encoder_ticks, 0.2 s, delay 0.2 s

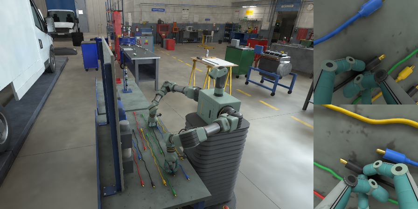R joints 89 67 -120 110 -136 88 125, 384 -454 6, -6 -25 -97, 22 94 -26, 15, tips 0 28 103, 9 -2 132, -9 -2 133. L joints 91 19 -124 110 -130 94 153, 414 164 7, 2 36 -93, 4 93 36, 18, tips 0 -28 102, 10 -4 134, -10 -4 134. Torso joints 310. Base. Camera 821 1081 973, -27 -87 -42, -96 29 1
3057,2816,688,3295,501,3054,3476,15,0,28,103,9,-2,132,-9,-2,133,3082,2269,633,3302,564,3122,3788,18,0,-28,102,10,-4,134,-10,-4,134,310,0,0,2048

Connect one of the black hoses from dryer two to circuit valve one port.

3057,2816,688,3295,500,3054,3476,17,0,28,103,-9,-3,120,10,-3,120,3082,2270,632,3303,563,3122,3788,14,0,-28,102,-8,4,121,8,4,121,310,0,0,2048
